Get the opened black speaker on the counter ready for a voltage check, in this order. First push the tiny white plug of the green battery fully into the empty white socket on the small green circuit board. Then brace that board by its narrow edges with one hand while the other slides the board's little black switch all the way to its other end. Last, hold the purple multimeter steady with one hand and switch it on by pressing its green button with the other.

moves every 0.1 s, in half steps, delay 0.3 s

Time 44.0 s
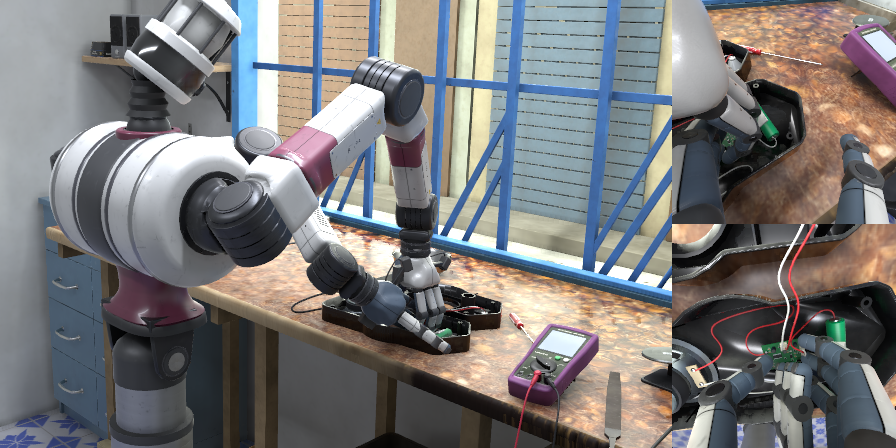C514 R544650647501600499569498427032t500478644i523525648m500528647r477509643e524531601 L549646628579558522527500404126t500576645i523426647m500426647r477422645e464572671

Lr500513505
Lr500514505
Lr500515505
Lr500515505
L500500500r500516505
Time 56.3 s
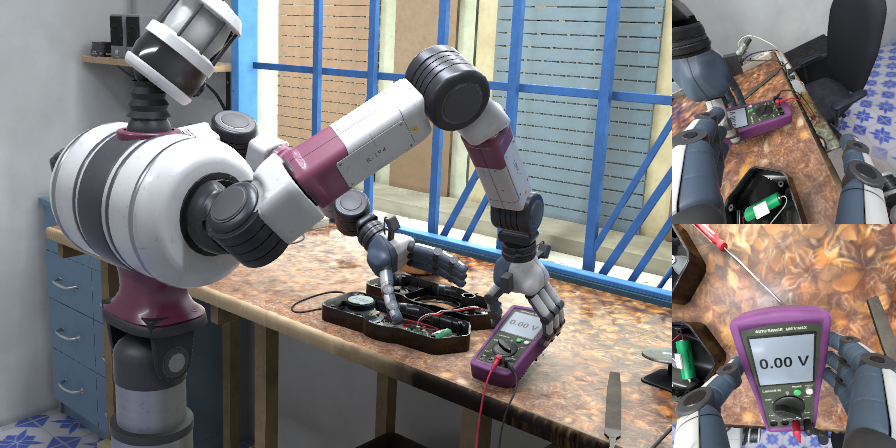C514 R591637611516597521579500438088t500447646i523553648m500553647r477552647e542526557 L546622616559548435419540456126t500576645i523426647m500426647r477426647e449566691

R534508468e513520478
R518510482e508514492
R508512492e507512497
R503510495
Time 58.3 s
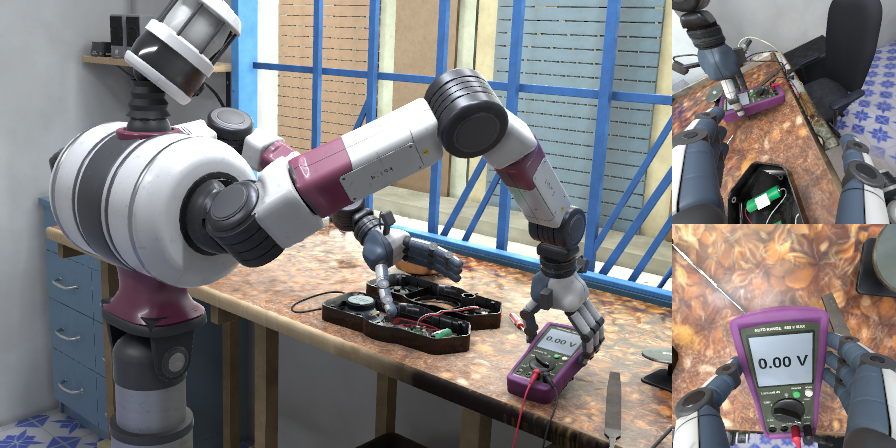C514 R604639599516597520578500438088t500446645i523552648m500552647r477550646e548534545 L544621617559548435419540457126t500576645i523426647m500426647r477426647e446564693

hold
R500498500500500500500
hold
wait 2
R500500500t500529498i500489500m500484500r500483500
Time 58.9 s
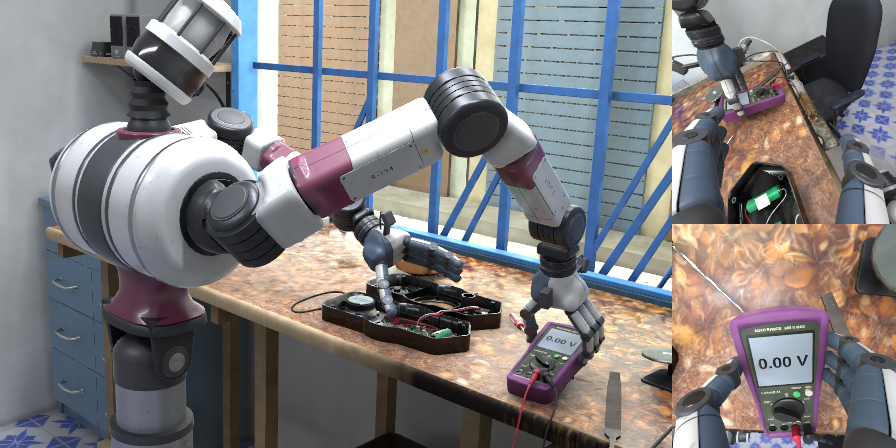C514 R604639599516597519578500438088t500446645i523552647m500552647r477551646e548534546 L544621617559548435419540457126t500576645i523426647m500426647r477426647e446564693

Rt500508500i500497500m500495500r500495500
Rt500499500i500501500m500501500r500501500
Rt500498500i500502500m500502500r500502500
Rt500497500i500503500m500503500r500503500
Rt500496500i500505500m500504500r500505500
Rt500488499i500512500m500511500r500511500
Rt500490499i500509499m500508500
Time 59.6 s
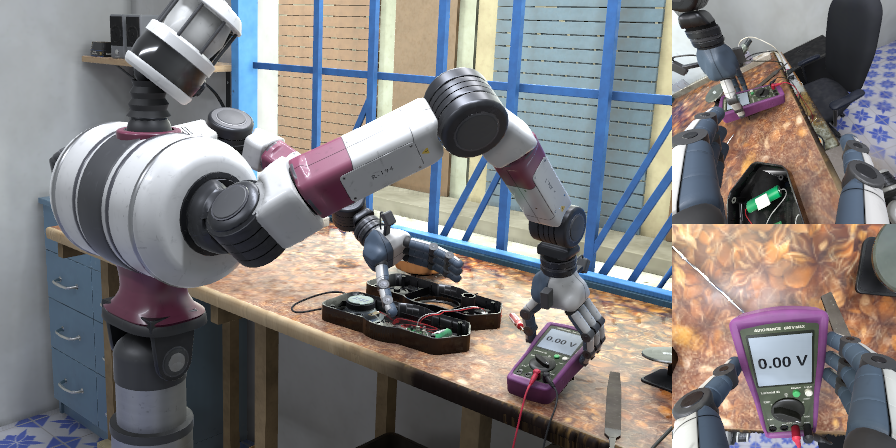C514 R604639599516597519578500438092t500444645i523554647m500553646r477552646e548534546 L544621617559548435419540457126t500576645i523426647m500426647r477426647e446564693

Rt500494500i500504499
Rt500499500
Rt500501500m500501500
Rt500501500
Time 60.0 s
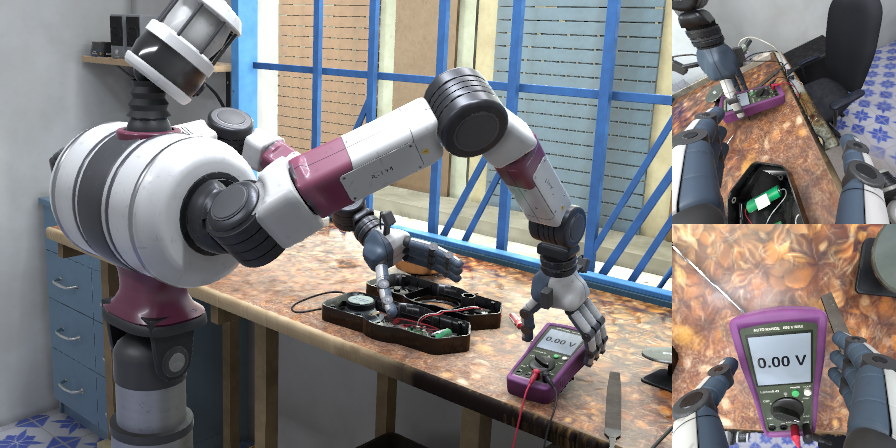C514 R604639599516597519578500438110t500435645i523564647m500562647r477562646e548534546 L544621617559548435419540457126t500576645i523426647m500426647r477426647e446564693

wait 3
R498496498
R495490495502498498500
R493478492
R494464490
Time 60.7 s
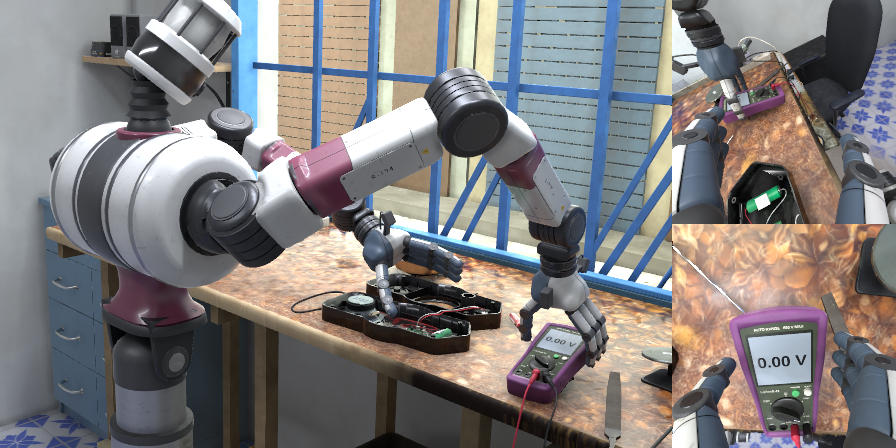C514 R604639599516597519578500438112t500434645i523564647m500564647r477564646e548534546 L544621617559548435419540457126t500576645i523426647m500426647r477426647e446564693

R494452490
R492442488
R489438485
R488438487
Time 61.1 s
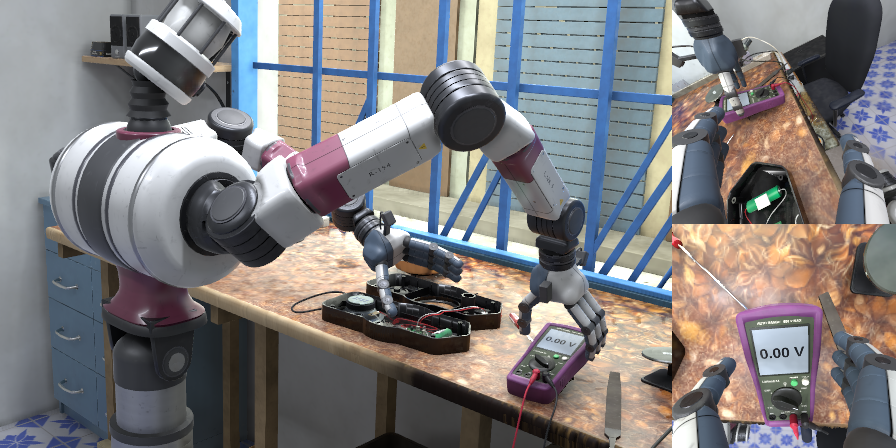C514 R603634597516596521579500438112t500434645i523564647m500564647r477564646e546530543 L544621617559548435419540457126t500576645i523426647m500426647r477426647e446564693

R492448490e480478477
R495464493e487488483
R497480495e494494490
hold
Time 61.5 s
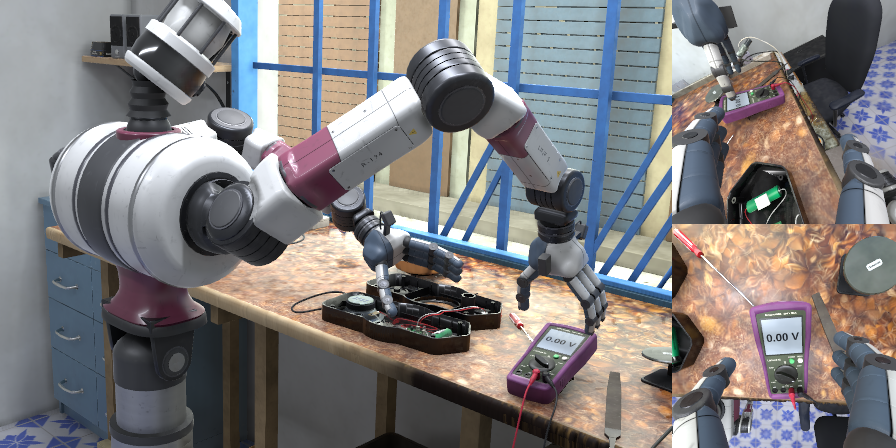C514 R601621595516596521579500438112t500434645i523564647m500564647r477564646e540523538 L544621617559548435419540457126t500576645i523426647m500426647r477426647e446564693

R500498500
hold
hold
L499514504497496503500
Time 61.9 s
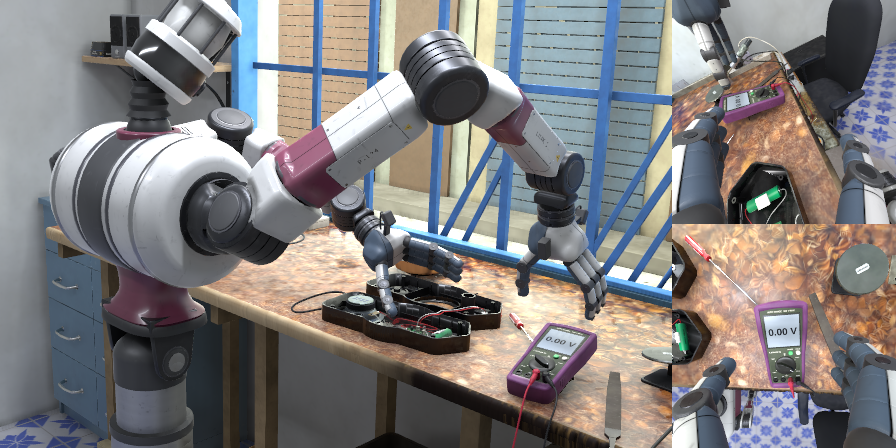C514 R600616594516596521579500438112t500434645i523564647m500564647r477564646e538521535 L544621617559548435419540457126t500576645i523426647m500426647r477426647e446564693

L495528511496492509500
L492542519492490517500
L491552523491488521500
L490562526491486523500
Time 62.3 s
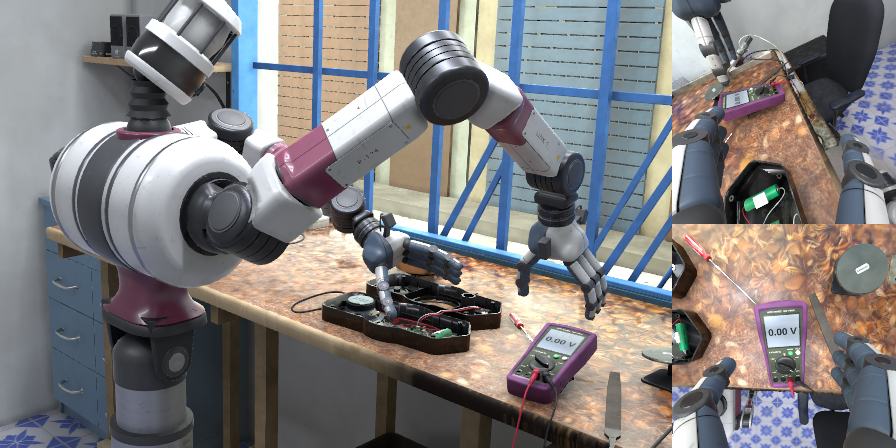C514 R600616594516597521579500438112t500434645i523564647m500564647r477564646e538521535 L544623618559549435419537454126t500576645i523426647m500426647r477426647e446565693

L490562526491486523500
L493552521492488519500
L495538513495492511500
L497528505499496506500
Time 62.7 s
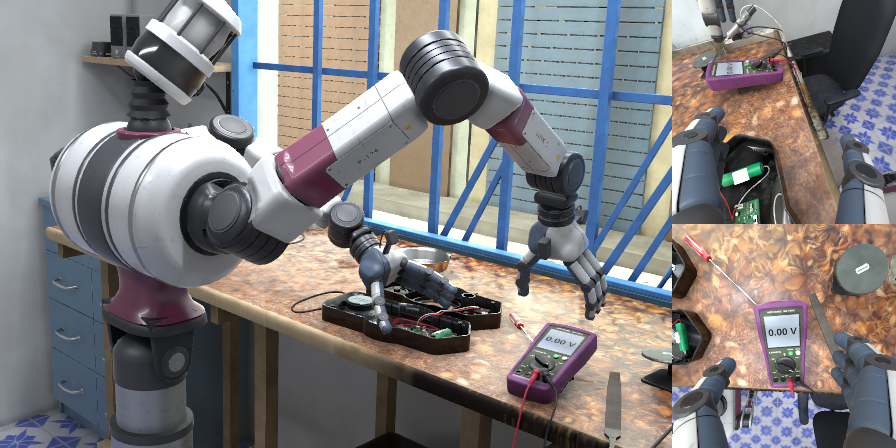C514 R600616594516597521579500438112t500434645i523564647m500564647r477564646e538521535 L542635623557553437419521445126t500576645i523426647m500426647r477426647e446568694

L500516502500498502500
L502510500
L502510498
L503508497
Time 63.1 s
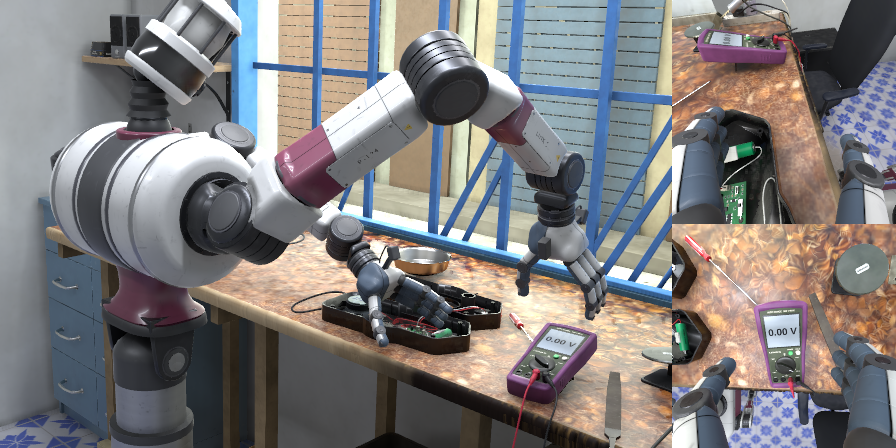C514 R600616594516597521579500438112t500434645i523564647m500564647r477564646e538521535 L541643626556556439421513440126t500576645i523426647m500426647r477426647e447572694

L503504497
L505502497
L505502497r500501500
L505498497
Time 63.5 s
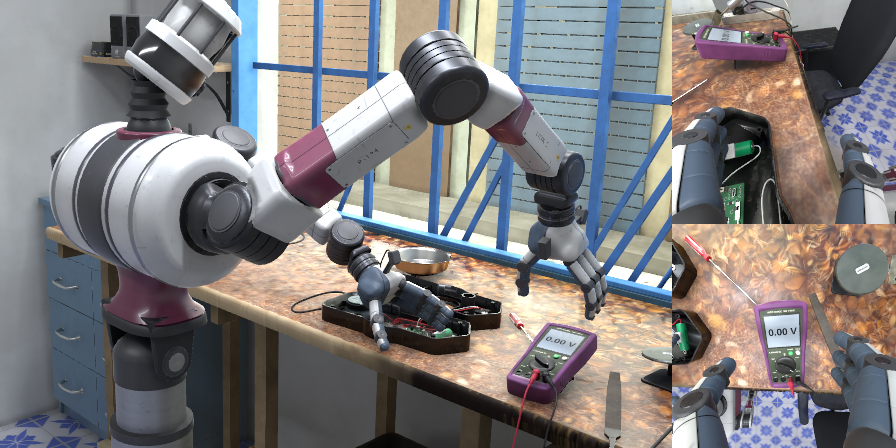C514 R600616594516597521579500438112t500434645i523564647m500564647r477564646e538521535 L542645625556556439421513440126t500576645i523426647m500426647r477425647e447574694

L502494498
L502488498r500501500
L500480500
L494462501
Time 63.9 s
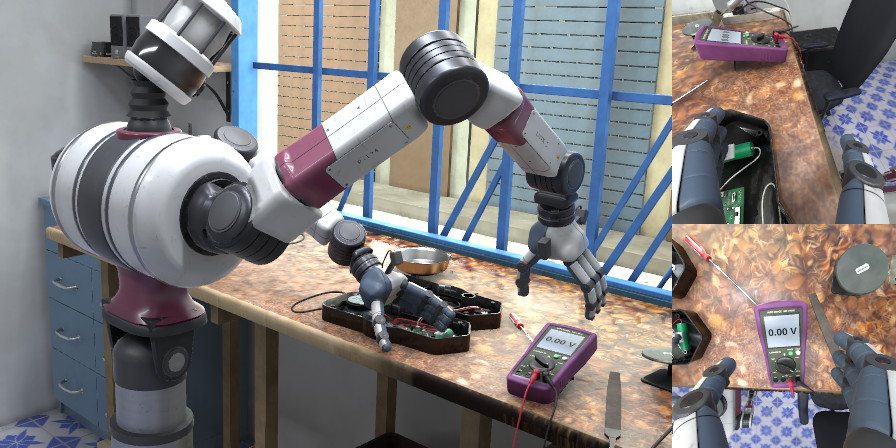C514 R600616594516597521579500438112t500434645i523564647m500564647r477564646e538521535 L543645625556556439421513440126t500576645i523426647m500426647r477426647e448574693

L490444500r500499500
L488438499
L488442499
L490454500
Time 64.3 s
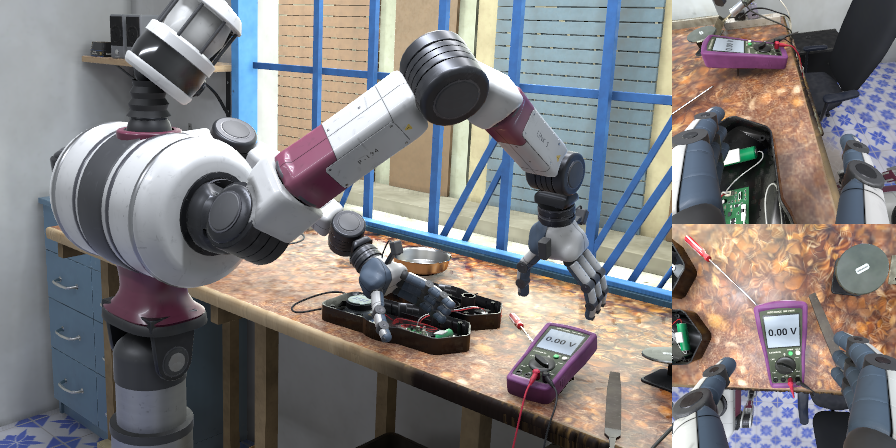C514 R600616594516597521579500438112t500434645i523564647m500564647r477564646e538521535 L542638625556556439421513440126t500576645i523426647m500426647r477427647e447570693

L494466501
L496480501
L498490502
hold
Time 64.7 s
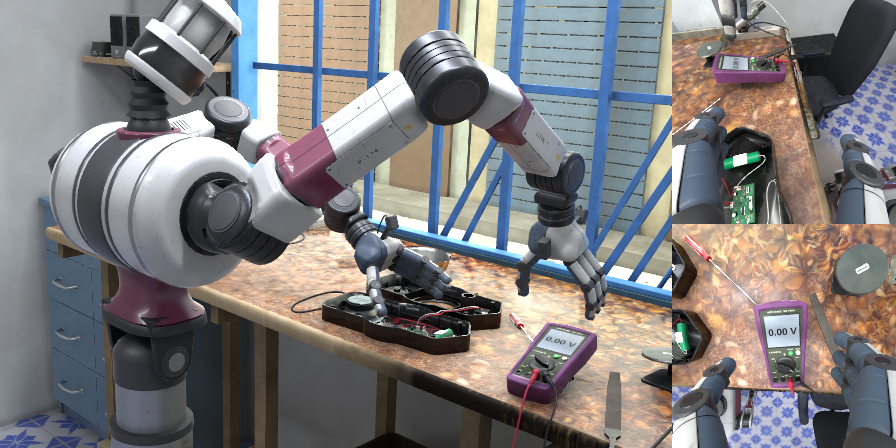C514 R600616594516597521579500438112t500434645i523564647m500564647r477564646e538521535 L540627625556556439421513440126t500576645i523426647m500426647r477426647e445559694

hold
hold
hold
hold
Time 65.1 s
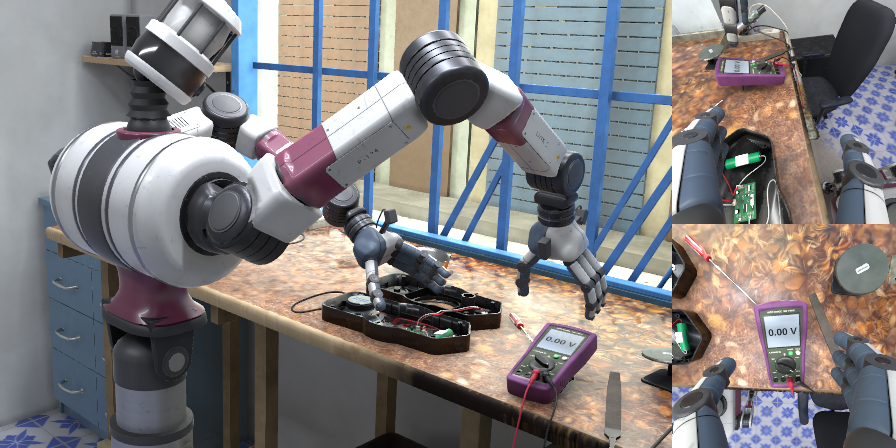C514 R600616594516597521579500438112t500434645i523564647m500564647r477564646e538521535 L539625625556556439421513440126t500576645i523426647m500426647r477426647e444557694

hold
hold
hold
hold
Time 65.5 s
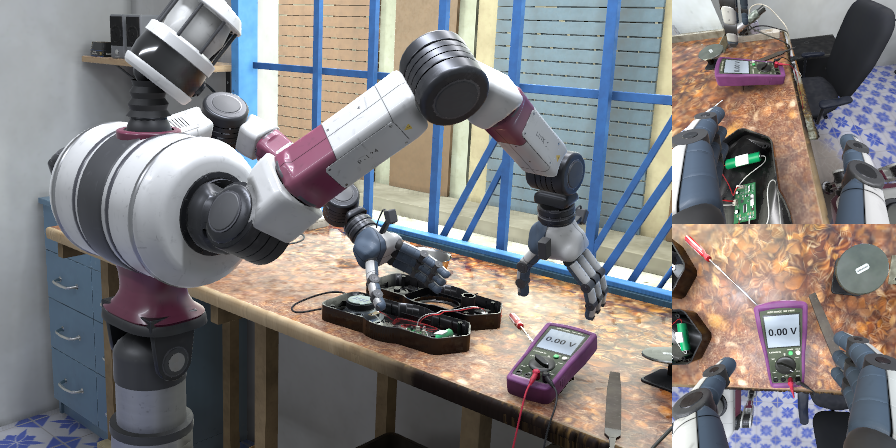C514 R600616594516597521579500438112t500434645i523564647m500564647r477564646e538521535 L539625625556556439421513440126t500576645i523426647m500426647r477426647e444557694

hold
hold
hold
hold
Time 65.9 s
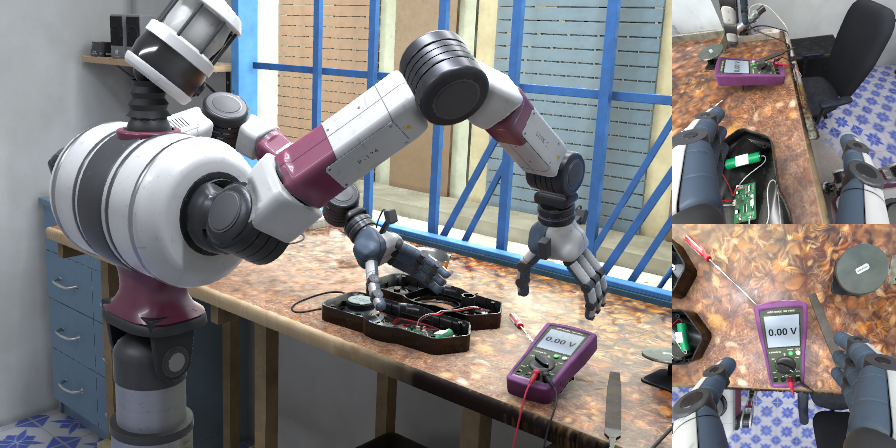C514 R600616594516597521579500438112t500434645i523564647m500564647r477564646e538521535 L539625625556556439421513440126t500576645i523426647m500426647r477426647e444557694

done
